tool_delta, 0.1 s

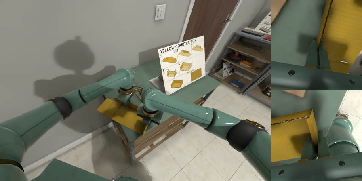R 64 516 248, 1 100 0, 89 -1 -46, 7. L -45 509 363, 1 100 -1, -47 0 -88, 1. Base. Head 16 47. Camera 541, 0 73 68, 100 0 0

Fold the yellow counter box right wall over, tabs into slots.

R500499503500499500497 L498500503500500500499 B500500500 E500500
